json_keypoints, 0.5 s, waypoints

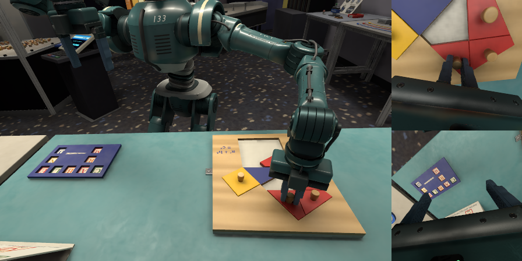R 415 30 316, 0 0 -100, 0 100 0, 110. L 417 553 29, 0 1 -100, 0 100 1, 17. Base. Camera 768 501 449, -72 -38 -57, -42 91 -8
{"right": {"points": [415.4, 29.8, 436.3, 415.4, -35.1, 316.3, 415.5, 94.9, 316.4]}, "left": {"points": [416.6, 552.5, 148.8, 416.9, 571.9, 29.0, 417.1, 535.0, 28.7]}, "base": [0.0, 0.0, 0.000]}

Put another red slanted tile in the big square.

{"left": {"points": [410.9, 550.8, 176.8, 411.3, 566.4, 56.9, 411.4, 537.2, 56.7]}}
